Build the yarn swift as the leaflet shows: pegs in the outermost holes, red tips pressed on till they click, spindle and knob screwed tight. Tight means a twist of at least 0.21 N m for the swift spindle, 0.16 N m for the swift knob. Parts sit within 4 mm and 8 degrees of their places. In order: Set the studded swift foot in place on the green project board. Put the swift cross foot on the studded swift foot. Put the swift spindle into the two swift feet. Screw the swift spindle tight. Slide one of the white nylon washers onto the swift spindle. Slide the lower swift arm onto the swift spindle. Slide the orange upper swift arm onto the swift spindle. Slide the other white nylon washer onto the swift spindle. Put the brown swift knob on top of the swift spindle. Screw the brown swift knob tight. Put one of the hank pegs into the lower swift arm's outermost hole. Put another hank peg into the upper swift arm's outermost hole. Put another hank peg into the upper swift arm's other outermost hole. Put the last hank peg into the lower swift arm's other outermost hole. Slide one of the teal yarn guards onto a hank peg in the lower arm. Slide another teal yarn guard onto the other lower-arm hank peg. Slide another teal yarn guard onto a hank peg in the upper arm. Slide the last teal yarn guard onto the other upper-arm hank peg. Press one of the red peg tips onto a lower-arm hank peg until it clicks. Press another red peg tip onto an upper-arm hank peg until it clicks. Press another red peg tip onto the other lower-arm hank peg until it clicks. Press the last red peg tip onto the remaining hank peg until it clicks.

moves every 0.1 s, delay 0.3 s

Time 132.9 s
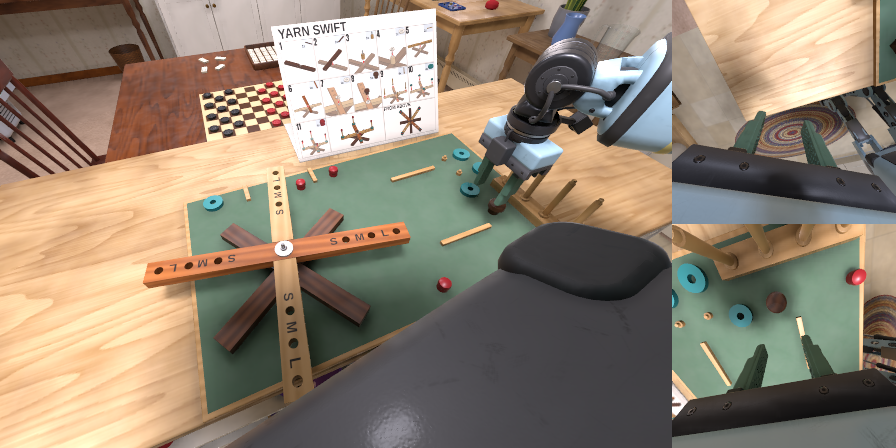C552 R576598348500600500537500407048e632538292 L384563248500600500599500485050e369530177 E470551

hold
hold
hold
hold
R500510500
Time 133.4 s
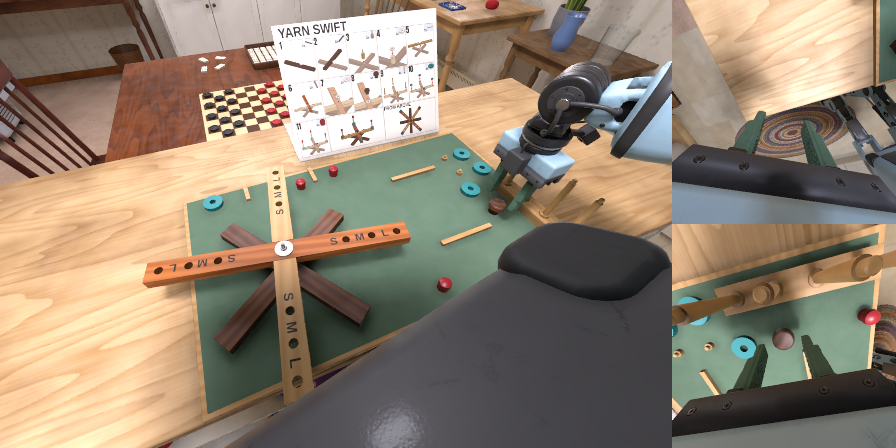C552 R583604350500600500538500408048e633539291 L384563248500600500599500485050e369530177 E470551

R500520500500500499500
R500520501
R500514501
R500507500
hold
hold
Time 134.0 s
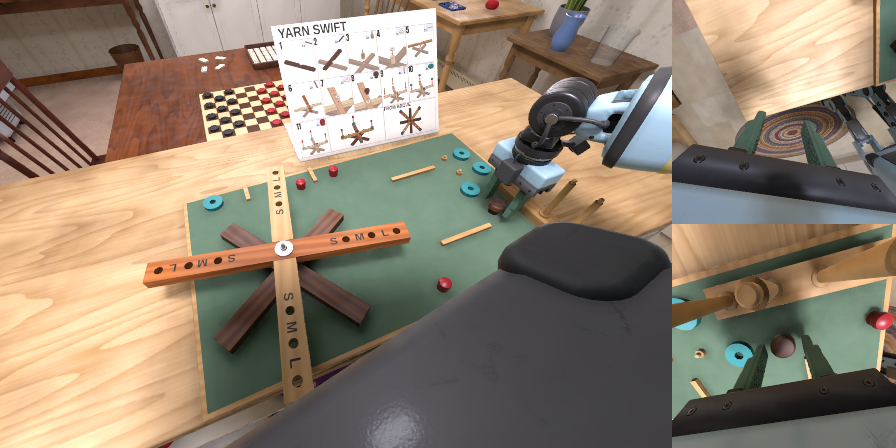C552 R583611351501600500538500408048e632540293 L384563248500600500599500485050e369530176 E470551

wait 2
R500500500500500500460
R500500500500500500460
R500500500500500500460
R500500500500500500490
R500500500500500500490
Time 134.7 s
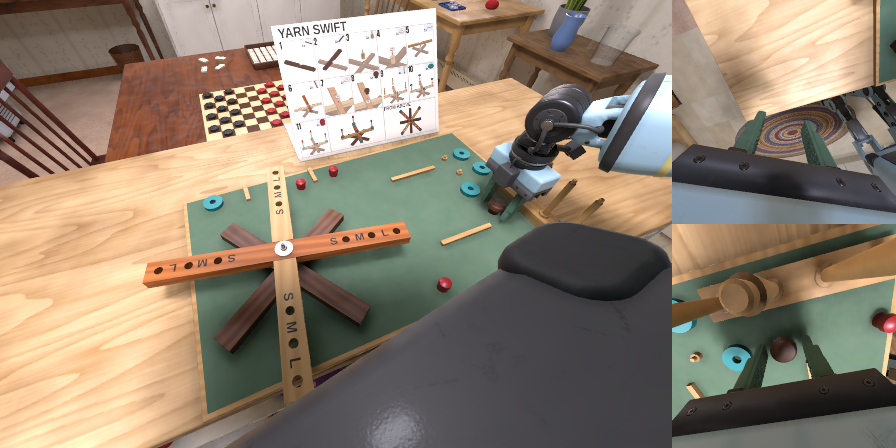C552 R583612351501600500538500408034e632540293 L384563248500600500599500485050e369530177 E470551

R500500500500500500490
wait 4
R499488499
R495475498
R482467494
R469467489
R460474486
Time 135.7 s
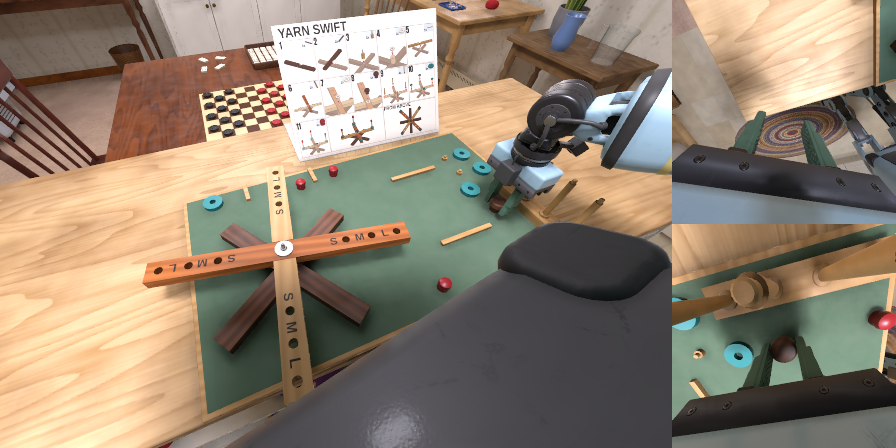C552 R582607350500600500538500408032e632539292 L384563248500600500599500485050e369530176 E470551

R455481484
R452486483
R451490483
R451492483
R451491483e471504531
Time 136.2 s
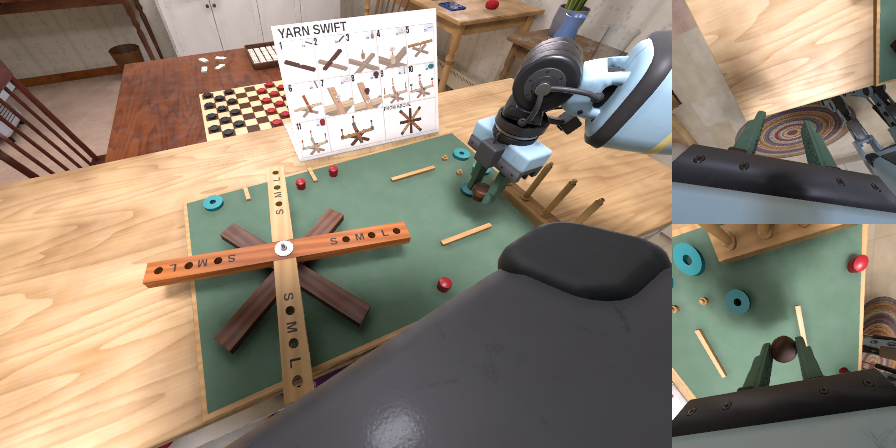C552 R560594342501600500538500408032e626541301 L384563248500600500599500485050e369530177 E470551

R451491483e468501531
R450491483
R451492483
R451492483500499501500
R451491483
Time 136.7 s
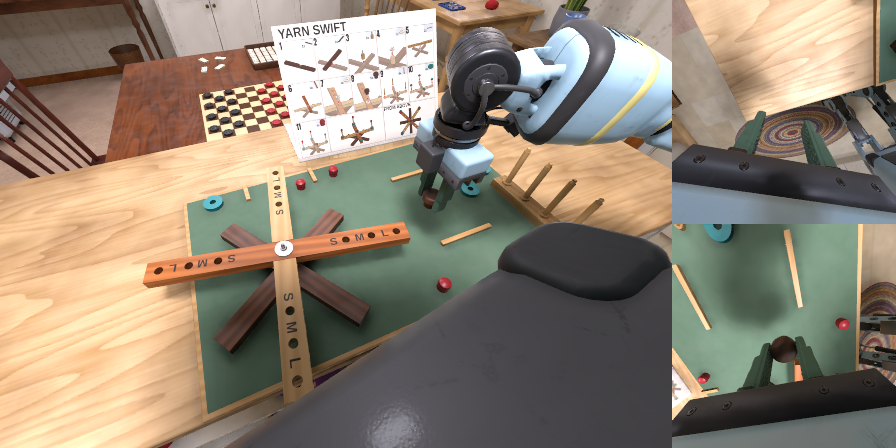C552 R533589333501600500538500408032e609543319 L384563248500600499599500485050e369530177 E470551

R451491483e451497522
R451491483e449494519
R451491483
R451492483
R450493483
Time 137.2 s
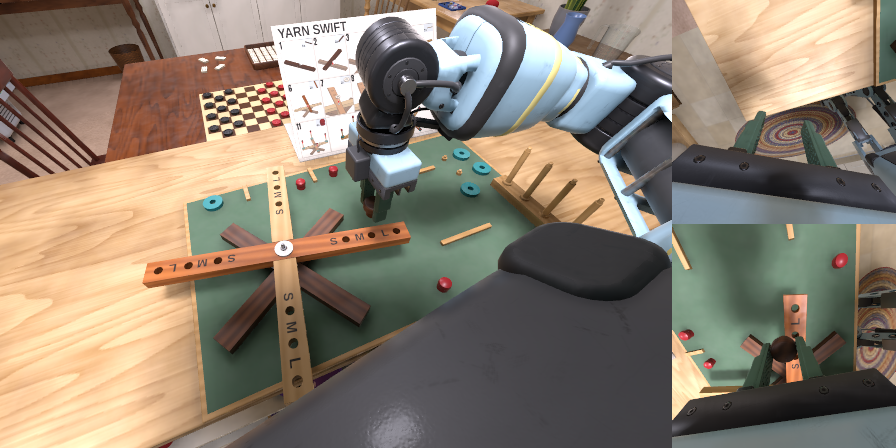C552 R507584323500600500539500408032e582543331 L384563248500600500599500485050e369530176 E470551

R450498483
R454503484501500501500
R468511489
R483517494
R494513498
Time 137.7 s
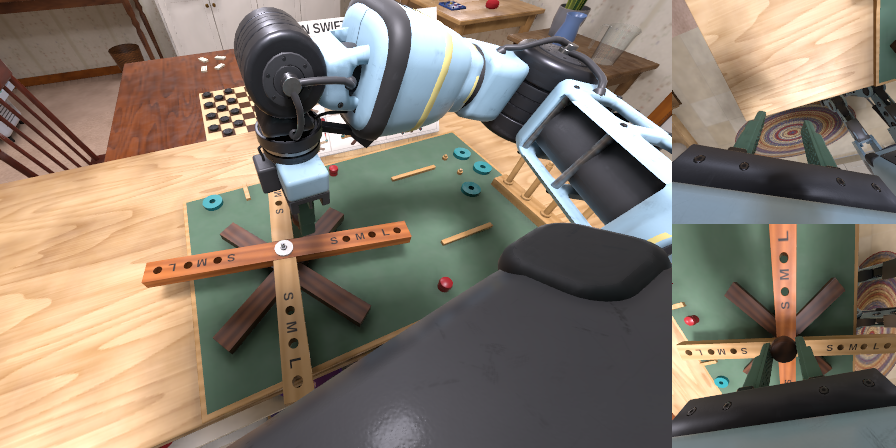C552 R480581313500600500539500408032e553541334 L385563248500600500599500485050e369530177 E470551

hold
hold
hold
hold
hold
hold
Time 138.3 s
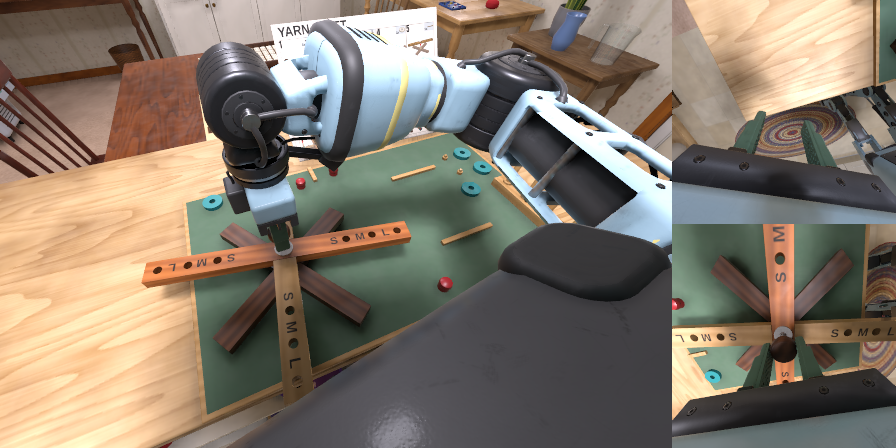C552 R475586312500600500539501408032e549544334 L385563248500600500599500485050e369530176 E470551

R500501500
R500503501
R500505501
R500506501
R500506500
R500506500
R500506500
R500506500
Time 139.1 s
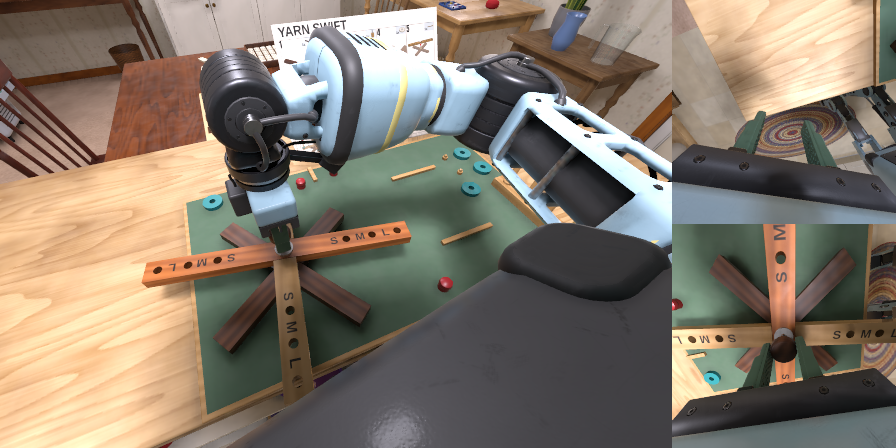C552 R475588312500600500539500408032e549545334 L385563248500600500599500485050e369530176 E470551

R500505500
R500500500
hold
hold
hold
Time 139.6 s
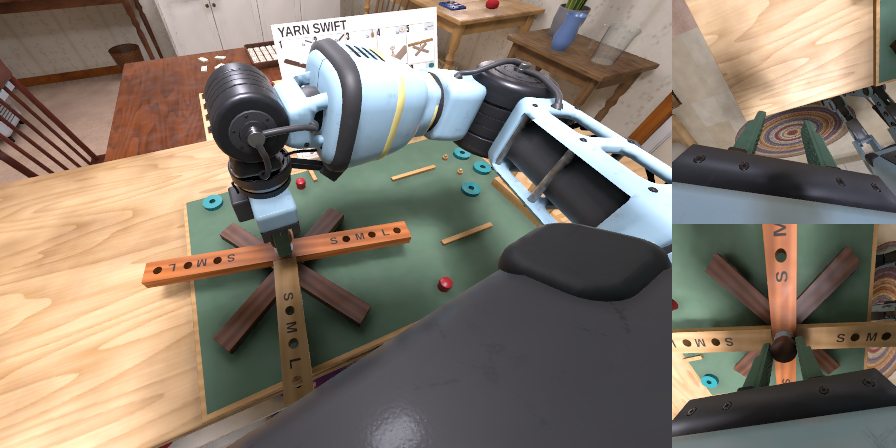C552 R475590312500600500539500408032e549546334 L385563248500600500599500485050e369530177 E470551

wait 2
R500500500500520500500
R500501500500540500500
R500501499500547500500
R500501499500547501500
R500502499500547501500
R500502499500547501500
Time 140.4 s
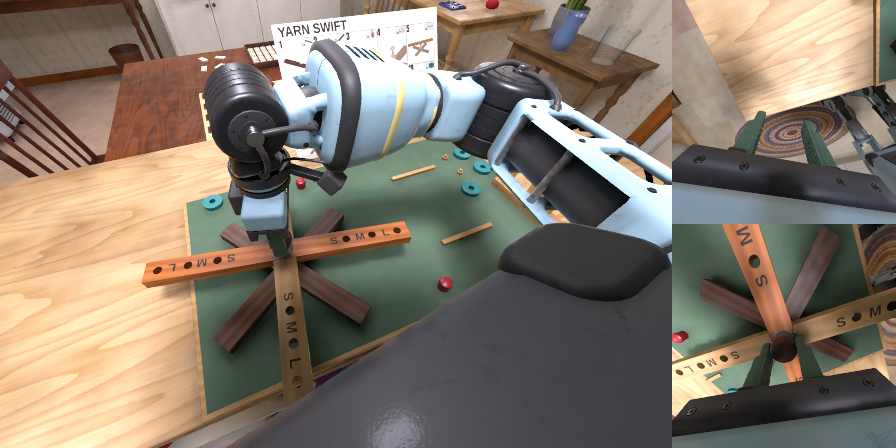C552 R475590312500600500492500400032e549547334 L385563248500600500599500485050e369530176 E470551

R500502499499547500500e500500500
R500502499499545500500
R500502499500534500500
R499502499500522501500
R499502498499517501500
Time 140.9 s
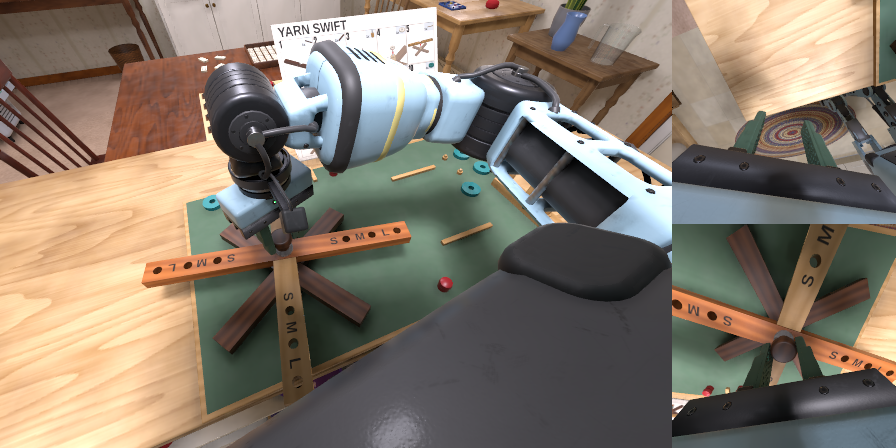C552 R475591312500600501418500442032e549547334 L384563248500600500599500485050e369530176 E470551

R499502498499516501500
R499502498499515501500
R499502498499517501500
R499502498500529501500
R499502498500541501500
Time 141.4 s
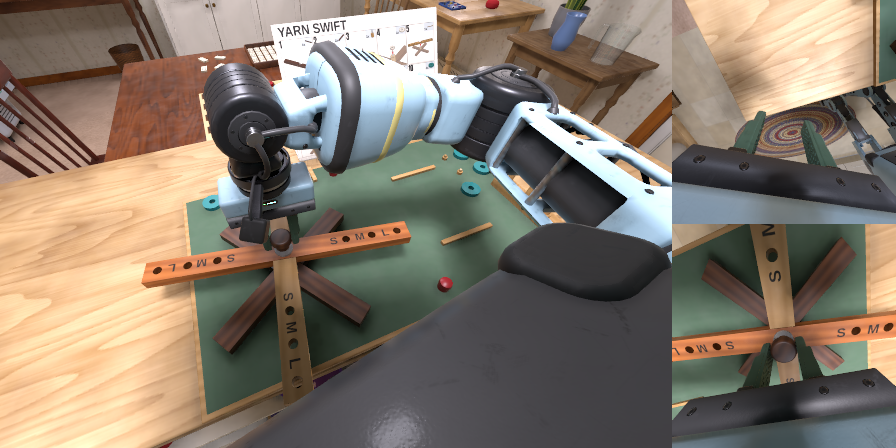C552 R476591312500600501403500475032e549548334 L384563248500600500599500485050e369530176 E470551

R499502498499546501500
R499502498499543502516
R499502499500527502500
R499502499
hold
